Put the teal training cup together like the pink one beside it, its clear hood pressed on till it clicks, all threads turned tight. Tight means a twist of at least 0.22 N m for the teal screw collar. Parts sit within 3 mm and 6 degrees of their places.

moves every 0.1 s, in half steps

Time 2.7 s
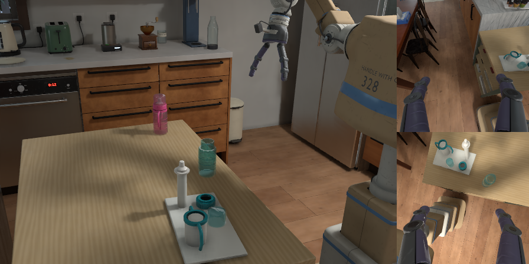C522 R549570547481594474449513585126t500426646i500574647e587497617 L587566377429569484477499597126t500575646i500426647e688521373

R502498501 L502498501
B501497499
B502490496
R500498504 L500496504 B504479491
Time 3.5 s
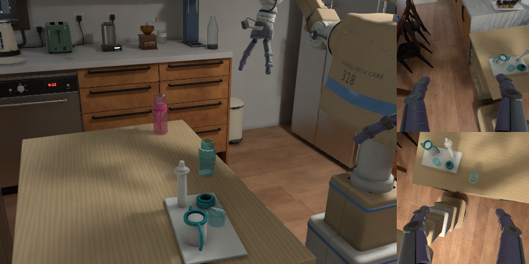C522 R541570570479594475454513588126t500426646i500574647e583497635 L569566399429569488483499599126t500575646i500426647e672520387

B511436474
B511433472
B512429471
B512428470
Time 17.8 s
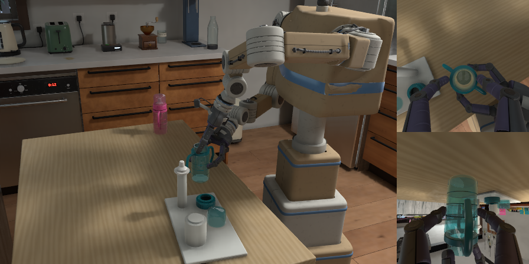C522 R500645546444547431578500437055t500462646i500533646e575616640 L499629544458590508518500598053t500535646i500465647e537539493

L496418479498490499500t500489500i500511500
L487416456498486499500t500495499i500508499
L481430434500486500500t500497500i500504500
L476454415501486498500t500495499i500507498
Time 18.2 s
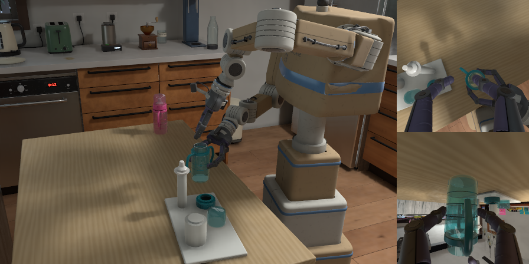C522 R500645546444547431578500437055t500462646i500533646e575616640 L496612534457590504508500600035t500526646i500475646e541529487

L473472405501488498500t500487497i500517495
L471488400498490499500t500497499i500505499
L470496402497492501500t500503501i500496502
L471504405497490501500
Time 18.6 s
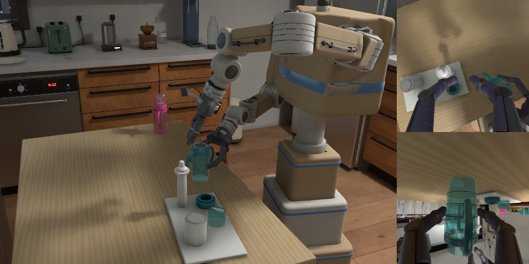C522 R500645546444547431578500437055t500462646i500533646e575616640 L489611513458591501501500600025t500522645i500480645e549529474

L476508415500490500500
L484514438500490500500
L490518461499492502500
L496512483499494502500
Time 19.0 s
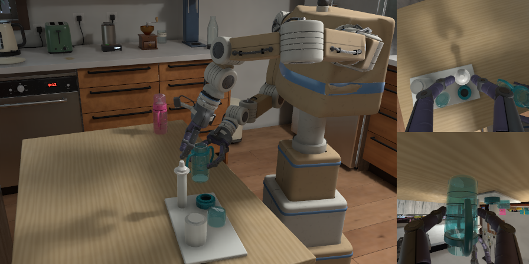C522 R500645546444547432578500437055t500462646i500533646e575616640 L485614502458591498495500600030t500524646i500477647e552532469

hold
hold
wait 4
L502498505
hold
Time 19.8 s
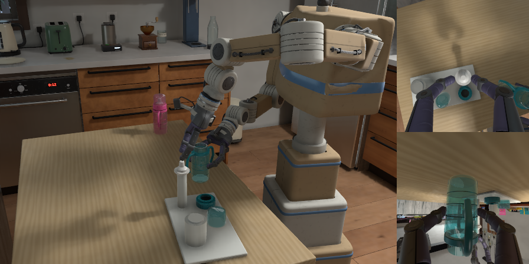C522 R500645546444547431578500437055t500462646i500533646e575616640 L485614501458591498494500600030t500524646i500477647e552533469

hold
L501496503
hold
L501504503t500496500i500505500
L500520500e493506506
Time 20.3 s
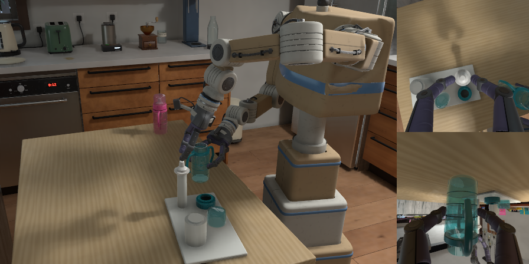C522 R500645546444547431578500437055t500462646i500533646e575616640 L485615501458591498494500600029t500523646i500477647e552533469

L500532500t500496500
L502534501i500504499
L503524503t500494498i500509497
L501510503t500498500i500504499
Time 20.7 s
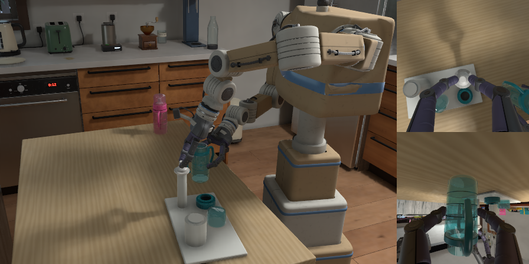C522 R500645546444547431578500437055t500462646i500533646e575616640 L485621501458591498494500600018t500518645i500484646e551536469

Lt500494498i500509497
Lt500502502i500495502
Lt500502501i500497502
Lt500498499i500503499
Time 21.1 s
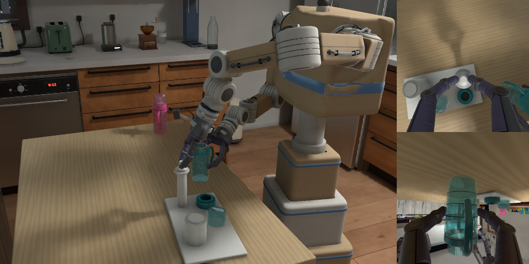C522 R500645546444547431578500437055t500462646i500533646e575616640 L485622501458591498494500600016t500518646i500485646e551536469

Lt500491497i500514495
Lt500487495i500519492
Lt500501500i500500501
Lt500496499i500506498
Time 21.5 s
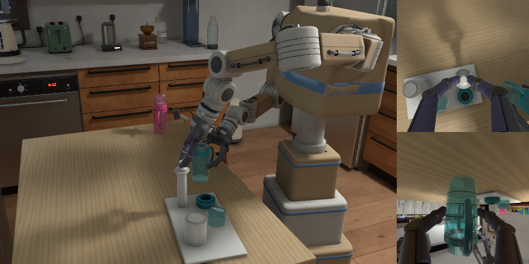C522 R500645546444547431578500437055t500462646i500533646e575616640 L485622501458591498494500600011t500516645i500488646e551536469

Lt500491496i500513494
Lt500489496i500516493
Lt500489496i500516493
hold
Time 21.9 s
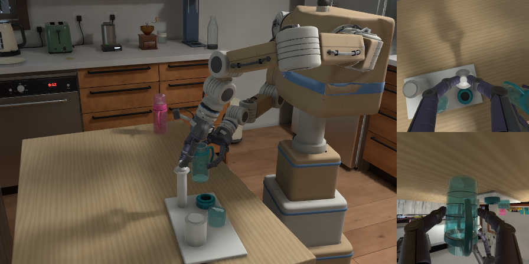C522 R500645546444547431578500437055t500462646i500533646e575616640 L485622501458591498494500600009t500515645i500489645e551536469

hold
L503478503
L503454503
L503426503
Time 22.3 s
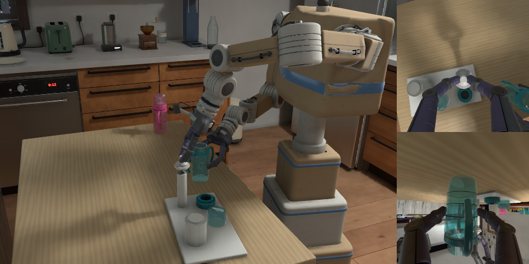C522 R500645546444547431578500437055t500462646i500533646e575616640 L485616501458591498494500600009t500514645i500489645e552534469

L501408503
L501396503
L502396505
L510406523498506499500
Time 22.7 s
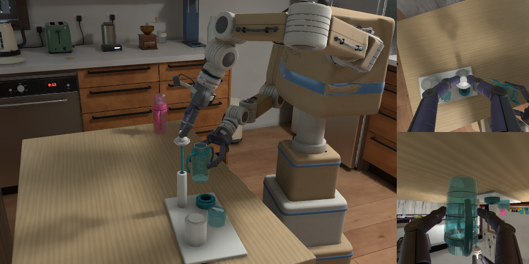C522 R500645546444547431578500437055t500462646i500533646e575616640 L485596502457590498495499600009t500514645i500489645e555524469

L516416547498514499500
L525440577499516497500e494456532
L531466596501514498500e486454546
L534484608500512500500e480460555
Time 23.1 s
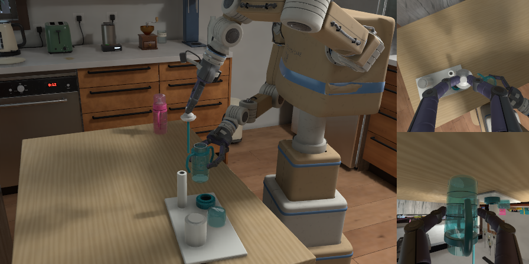C522 R500645546444547431578500437055t500462646i500533646e575615640 L490586517458591502505500600009t500514645i500489645e554514475

L537496607500510500500
L538502610500510500500
L536512605501512498500
L529534589501514498500
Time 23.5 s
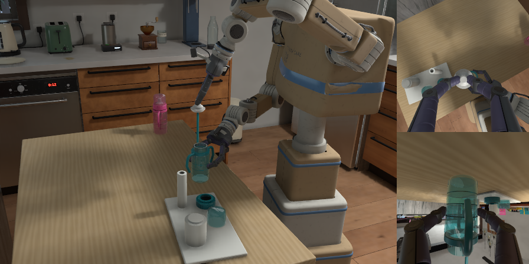C522 R500645546444547431578500437055t500462646i500533646e575616640 L497588538458591505513500599009t500514645i500489645e549510487

L524556570500516500500
L514576540
L507584514502504501500
L504590501
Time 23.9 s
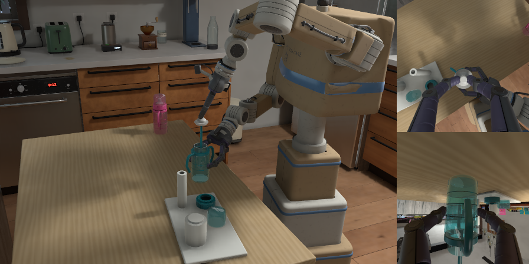C522 R500645546444547431578500437055t500462646i500533646e575616640 L499602546459591507518500598009t500514645i500489645e542518494

L503584499
L502570501
L502548501
L504526501
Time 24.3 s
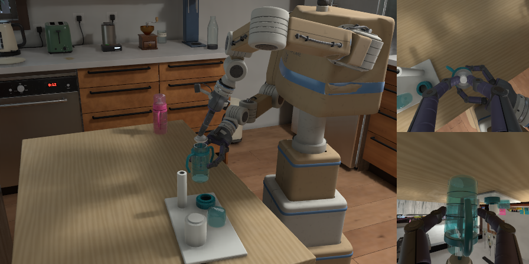C522 R500645546444547431578500437055t500462646i500533646e575616640 L499618545459591508518500598009t500514645i500489645e538528494

hold
hold
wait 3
L500498500
hold
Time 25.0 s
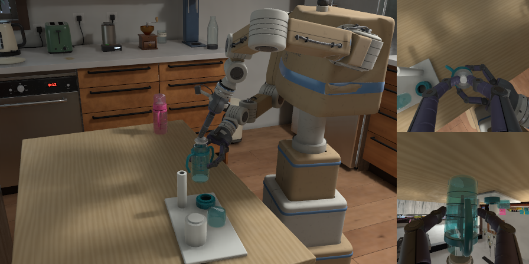C522 R500645546444547431578500437055t500462646i500533646e575616640 L499618545459591508518500598009t500514645i500489645e538529494

hold
hold
L503502499
L501508496
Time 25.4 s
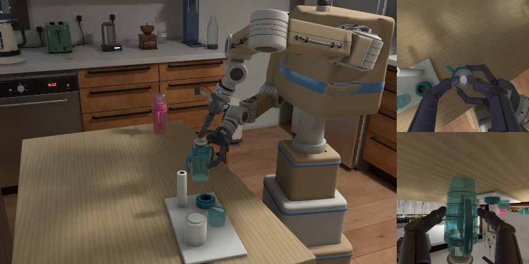C522 R500645546444547431578500437055t500462646i500533646e575616640 L499619545459591508518500598009t500514645i500489645e538530494

L501514496
L502518501
L501512503
hold
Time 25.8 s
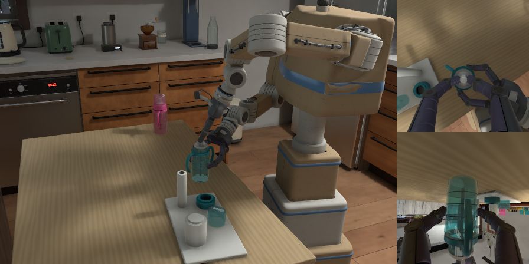C522 R500645546444547431578500437055t500462646i500533646e575616640 L499622545459591508518500598009t500514645i500489645e538532493

hold
hold
Lt500494498i500508497
Lt500499500i500501500
Lt500502500i500498500
Lt500503500i500497500
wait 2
Li500497500
Li500497501
Lt500501501i500497501
hold
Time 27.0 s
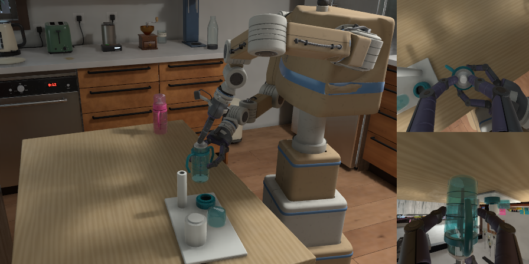C522 R500645546444547431578500437055t500462646i500533646e575616640 L499622545459591508518500598018t500518645i500483646e538532493

Li500498500
L502488501503496499500t500512500i500487500
L502472501506486496500t500524500i500476500
L503460493514464493500t500524500i500475500
L503460477523436486500i500483500
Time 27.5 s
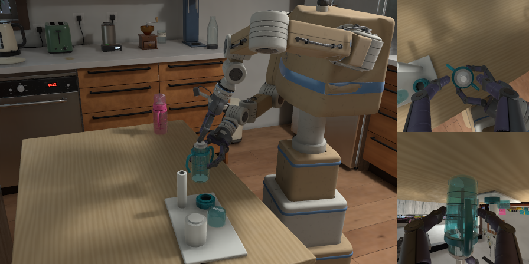C522 R500645546444547431578500437055t500462646i500533646e575616640 L499618544460591508507495600059t500539647i500463647e539530492

L504466457531418482500
L505472433532410480500
L507480417527412481500t500501500
L508488410525416482500
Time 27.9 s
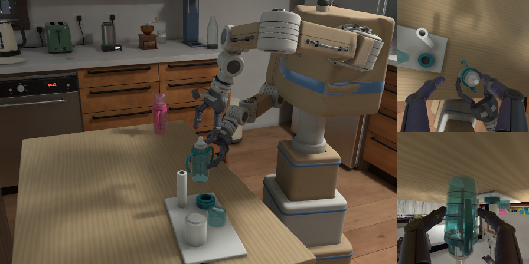C522 R500645546444547431578500437055t500462646i500533646e575616640 L500613532469595506449478583073t500545646i500456647e543529482

L508498415522416483500
L506506427520412482500
L506514438518408481500e515502478
L506524448518406481500e509500488
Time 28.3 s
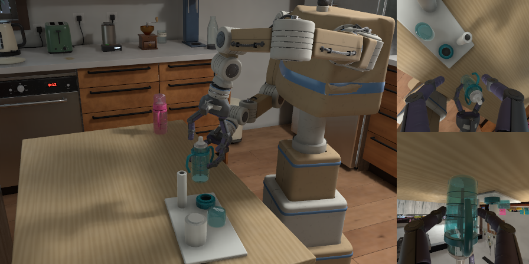C522 R500645546444547431578500437055t500462646i500533646e575616640 L501614516478597504409478534073t500545646i500455647e549531474

L503534454516402483500
L504546458513402484500
L504556467509404484500
L504564474507404483500
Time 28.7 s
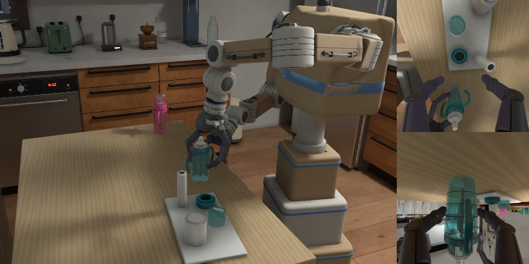C522 R500645546444547431578500437055t500462646i500533646e575616640 L502622507487599503404488474073t500545646i500455647e548537472

L501574481506404485500
L501582487503406486500
L503578493500418489500
L503562499499436491500
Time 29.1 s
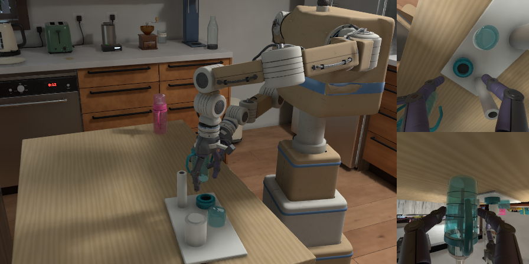C522 R500645546444547431578500437055t500462646i500533646e575616640 L502640503498600501446500416073t500545646i500455647e545549477

L502538501498460495500
L502516501
hold
L501496503499500502500
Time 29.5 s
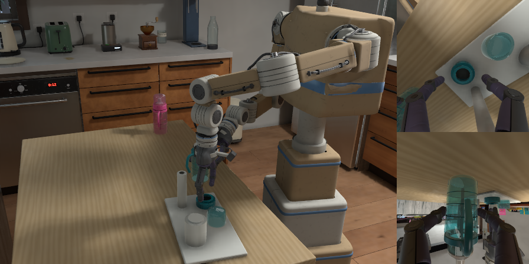C522 R500645546444547431578500437055t500462646i500533646e575616640 L502645503501600500462500408073t500545646i500455647e543553479

hold
hold
L501508503t500495500i500505500
L501520503
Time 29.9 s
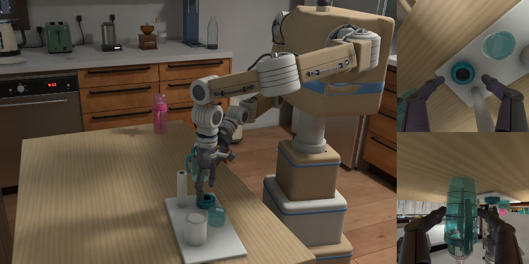C522 R500645546444547431578500437055t500462646i500533646e575616640 L502646503500600500462500408072t500545646i500456647e543553479

L502528501
L504528501t500496499i500506499
L501526503t500499500i500502500
L503522503i500499500
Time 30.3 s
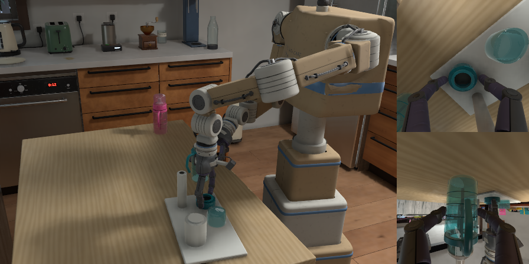C522 R500645546444547431578500437055t500462646i500533646e575616640 L502652503500600500462500408060t500539646i500462646e543557481

Lt500501500i500498500
Li500499500
hold
Lt500495500i500505500
L502498501
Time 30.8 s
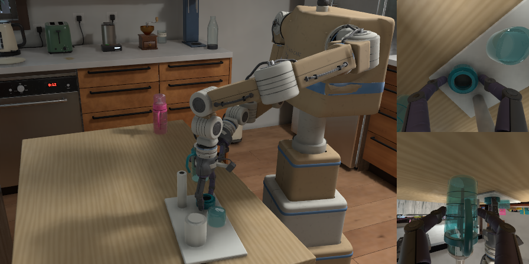C522 R500645546444547431578500437055t500462646i500533646e575616640 L502654503500600500462500408061t500539646i500461646e543558481

Lt500495500i500505500
Lt500495500i500505500
Lt500499500i500501500
Lt500494499i500509499
Lt500489497i500518496
Lt500484496i500524494
hold
Lt500484497i500524494
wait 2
L501476503500494500500
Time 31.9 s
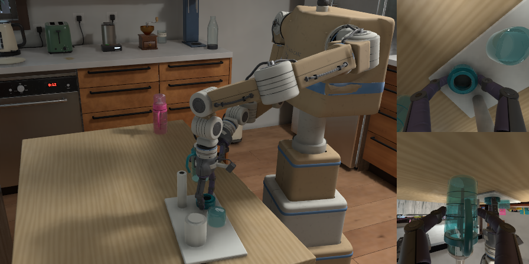C522 R500645546444547431578500437055t500462646i500533646e575616640 L502654503500600500462500408050t500533646i500466646e543558481

L501452503500484500500
L500420506500466500500e499450491
L503402510500450500500e497430492
Re496500499 L502386516500434500500e498412499
